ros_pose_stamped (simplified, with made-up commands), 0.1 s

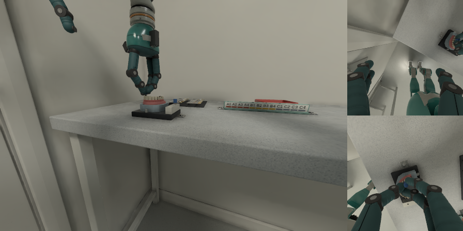R 521 33 72, 0 1 -100, 77 -64 0, 0, tips 0 -9 145, 12 8 147, -12 -1 142. L 452 231 192, 0 0 -100, 0 -100 0, 126, tips 0 75 145, 12 -74 147, -12 -74 147. Base. Camera 186 -9 79, 96 -10 -24, -11 -99 0
right_pose: {position: {x: 0.5214, y: 0.0330, z: 0.0717}, orientation: {x: -0.905, y: -0.425, z: -0.004, w: 0.005}}
right_gripper: {position: 0.0000}
right_thumb: {thumb_x: 0.0000, thumb_y: -0.0090, thumb_z: 0.1446}
right_index: {index_x: 0.0115, index_y: 0.0080, index_z: 0.1471}
right_middle: {middle_x: -0.0115, middle_y: -0.0011, middle_z: 0.1425}
left_pose: {position: {x: 0.4517, y: 0.2312, z: 0.1917}, orientation: {x: -1.000, y: 0.001, z: 0.000, w: 0.000}}
left_gripper: {position: 0.1261}
left_thumb: {thumb_x: 0.0000, thumb_y: 0.0751, thumb_z: 0.1455}
left_index: {index_x: 0.0115, index_y: -0.0741, index_z: 0.1465}
left_middle: {middle_x: -0.0115, middle_y: -0.0741, middle_z: 0.1465}
base: {forward: 0.0000, left: 0.0000, turn_left: 0.000}

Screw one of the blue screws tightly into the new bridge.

right_pose: {position: {x: 0.5192, y: 0.0312, z: 0.0717}, orientation: {x: -0.984, y: -0.180, z: -0.001, w: 0.006}}
right_thumb: {thumb_x: 0.0000, thumb_y: 0.0056, thumb_z: 0.1373}
right_index: {index_x: 0.0115, index_y: -0.0066, index_z: 0.1406}
right_middle: {middle_x: -0.0115, middle_y: -0.0042, middle_z: 0.1414}
left_pose: {position: {x: 0.4516, y: 0.2306, z: 0.1924}, orientation: {x: -1.000, y: 0.001, z: 0.000, w: 0.001}}
